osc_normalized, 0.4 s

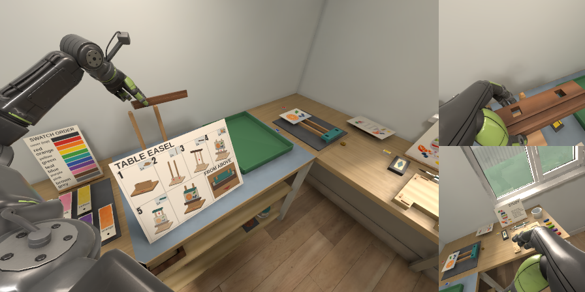R 387 -298 464, 68 50 -54, 57 -82 -5, 96, tips 15 -12 123, 21 106 124, 4 106 125, -13 107 122, -28 104 102. L 459 556 346, 33 -37 -87, -49 -85 17, 52, tips 16 -14 124, 24 -80 125, 6 -80 125, -10 -43 56, -22 -42 51. Base. Head 29 41. Camera 91 44 627, 66 36 -66, 48 -88 0

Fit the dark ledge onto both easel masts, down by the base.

[0.000, -0.003, -0.001, 0.000, 0.000, 0.000, -1.00, 0.000, 0.000, 0.000, 0.000, 0.000, 0.000, 0.000, 0.000, 0.000, 0.000, 0.000, 0.000, 0.000, 0.000, 0.000, -0.001, -0.003, 0.001, -0.002, -0.003, 0.000, 0.23, -0.007, 0.000, 0.000, 0.000, 0.000, 0.000, 0.000, 0.000, 0.000, 0.000, 0.000, 0.000, 0.000, 0.000, 0.000, -0.222, 0.067, 0.061, 0.000, 0.000]
